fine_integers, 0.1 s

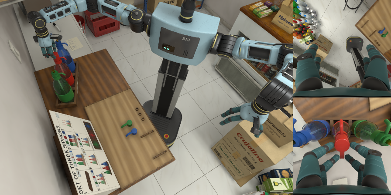R 303 -682 319, 4 -1 -100, 86 50 3, 36, tips 18 -26 130, 19 26 131, -19 14 131, -19 -15 131. L 465 346 505, 0 0 -100, 0 -100 0, 112, tips 19 66 131, 19 -66 131, -19 -66 131, -19 66 131. Base. Camera 901 75 1165, -52 -14 -84, -35 94 7
30348,-68246,31874,15471,26913,123,3633,1830,-2624,13010,1857,2629,13074,-1857,1441,13101,-1857,-1471,13098,46495,34576,50500,31412,18,-27,11170,1857,6611,13104,1857,-6610,13103,-1857,-6609,13103,-1857,6614,13101,0,0,0

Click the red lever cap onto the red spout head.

30469,-67869,32792,15488,26954,81,4218,1831,-3003,13113,1857,2958,13026,-1857,2753,13101,-1857,-2735,13099,46521,34546,50482,31417,16,-34,11170,1857,6610,13104,1857,-6610,13103,-1857,-6609,13103,-1857,6614,13101,-3,-2,-1
